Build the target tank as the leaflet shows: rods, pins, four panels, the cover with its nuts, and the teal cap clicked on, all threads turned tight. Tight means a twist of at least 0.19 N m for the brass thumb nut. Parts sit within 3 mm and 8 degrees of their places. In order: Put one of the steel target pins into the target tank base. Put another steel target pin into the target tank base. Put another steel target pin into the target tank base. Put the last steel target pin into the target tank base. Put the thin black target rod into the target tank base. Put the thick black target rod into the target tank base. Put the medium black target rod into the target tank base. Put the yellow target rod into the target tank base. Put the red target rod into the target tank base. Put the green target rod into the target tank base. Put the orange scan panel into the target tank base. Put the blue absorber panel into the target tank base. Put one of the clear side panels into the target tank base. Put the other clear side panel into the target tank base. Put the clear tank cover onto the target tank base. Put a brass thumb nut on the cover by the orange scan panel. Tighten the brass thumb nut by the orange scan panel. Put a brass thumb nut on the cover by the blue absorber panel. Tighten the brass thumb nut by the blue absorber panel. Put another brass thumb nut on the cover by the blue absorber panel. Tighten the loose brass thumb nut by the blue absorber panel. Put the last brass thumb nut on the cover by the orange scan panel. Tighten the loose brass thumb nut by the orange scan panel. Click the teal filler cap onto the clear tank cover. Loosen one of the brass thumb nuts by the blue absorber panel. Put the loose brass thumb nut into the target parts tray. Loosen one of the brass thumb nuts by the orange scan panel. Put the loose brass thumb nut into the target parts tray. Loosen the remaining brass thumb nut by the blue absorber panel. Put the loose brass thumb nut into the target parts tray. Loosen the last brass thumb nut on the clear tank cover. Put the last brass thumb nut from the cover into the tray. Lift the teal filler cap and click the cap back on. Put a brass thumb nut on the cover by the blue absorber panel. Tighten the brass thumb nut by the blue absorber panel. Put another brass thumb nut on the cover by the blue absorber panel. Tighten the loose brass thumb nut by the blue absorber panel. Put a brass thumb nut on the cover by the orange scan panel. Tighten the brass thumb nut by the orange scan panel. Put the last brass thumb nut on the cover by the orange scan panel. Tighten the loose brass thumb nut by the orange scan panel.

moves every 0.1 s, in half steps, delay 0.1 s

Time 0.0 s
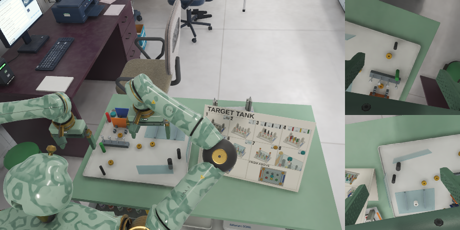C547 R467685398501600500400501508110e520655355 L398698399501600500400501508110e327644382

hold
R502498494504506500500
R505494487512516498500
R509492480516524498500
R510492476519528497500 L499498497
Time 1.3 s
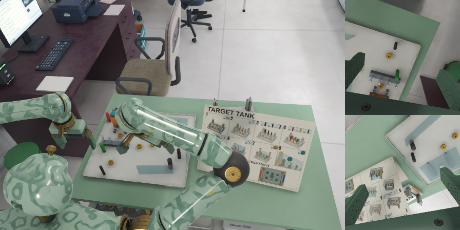C547 R474681386518594528417499556110e526655343 L398699399501600500400501508110e327644382

R514490473514528487500
R514490473514528488500
R514490473512528488500
R512490477512526488500
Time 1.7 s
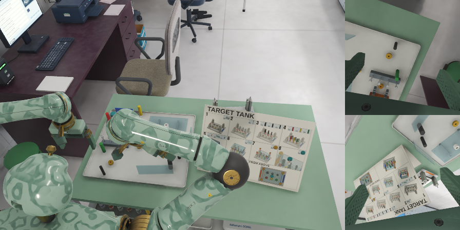C547 R477679381533588533431500572110e524650339 L398699399501600500400501508110e327644382

R507492483508518491500
R504496491
hold
hold
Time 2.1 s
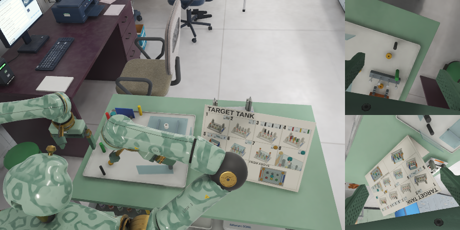C547 R478678378542585533439500579110e522646337 L398699399501600500400501508110e327644382

hold
R498500499
R498502499499500502500
R497506501498500506500
R495512502498500510500
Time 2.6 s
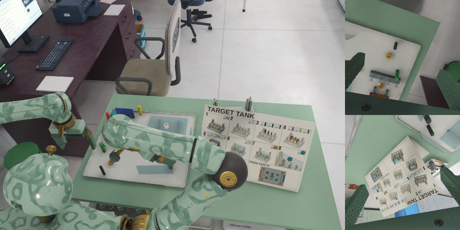C547 R478678378541585532439500579110e522646337 L398699399501600500400501508110e327644382

R491516501496498514500e511516505
R488520502495500517500e514518502
R483526499494500524500e516524504
R478530500493502527500e519530506
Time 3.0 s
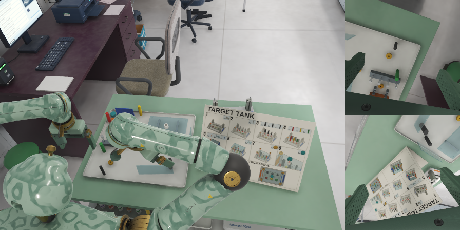C547 R476682378531590529439495579110e525650338 L398698399501600500400501508110e327644382

R473532497490504533500e521536507
R466532494487506540500e523540503
R457530488487508547500e526544500 L501498498
R449528482484514554500e524548499
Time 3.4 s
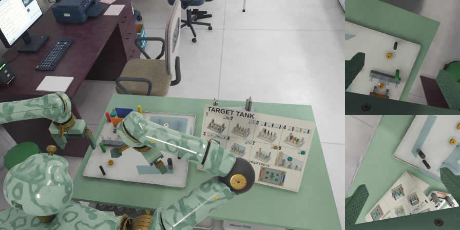C547 R469690378506597521444486582110e529657340 L398699399501600500400501508110e327644382

R441520479478518558500e527548494
R436510477473524564500
R433494474467530568500
R431476473460536574500
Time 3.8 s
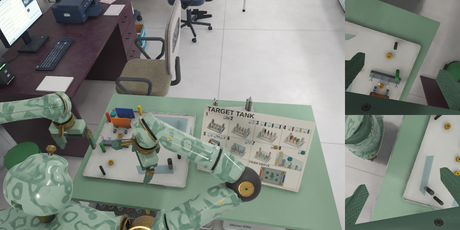C547 R456693373466594507466481592110e534667339 L398698399501600500400501508110e327644382

R436456477451542579500
R443436486441546582500
R455416498432550584500
R474402515423554584500
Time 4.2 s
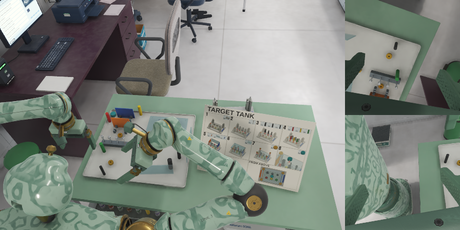C547 R443683370420560495502511599110e539678334 L398698399501600500400501508110e327644382

R498392536413554587500
R523390558406554588500
R554400577400554588500
R582418594397552589500
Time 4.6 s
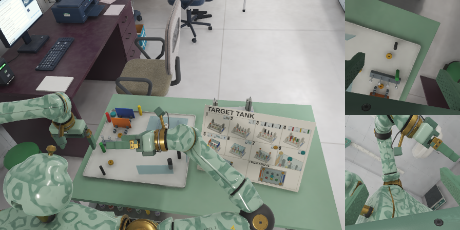C547 R444660379401503513511575565110e542687323 L398698399501600500400501508110e327644382

R608442605395552592500
R628472607395550594500e498510434 Le500502500
R645506603396550595500
R660540599395554599500
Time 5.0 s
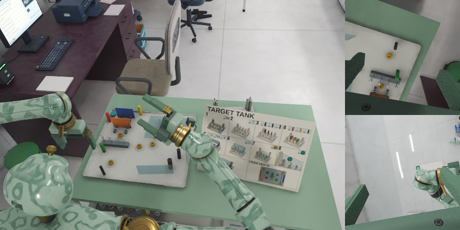C547 R468651401425471560463593499110e543692311 L398699399501600500400501508110e327644382

R662568578402554597500
R656596551410556594500
R647616523417560588500e484472450
R632628496422562582500e482458451
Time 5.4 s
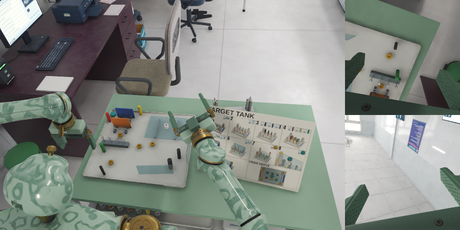C547 R502668416475493597407531478110e541688297 L398698399501600500400501508110e327644382

R615630469426562577500
R597628446432564569500
R581622428437566560500
R565608413440568553500
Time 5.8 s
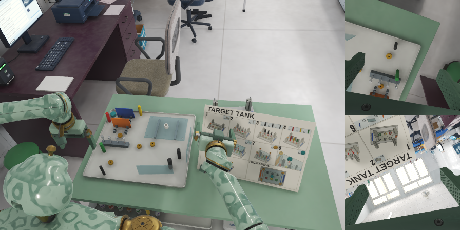C547 R526696407512540591406476523110e537679288 L398698399501600500400501508110e327644382

R553592401444566546500e478450484
R539576397450562535500e480456491
R530560400456558527500e481456494
R524544404459554520500e481456498
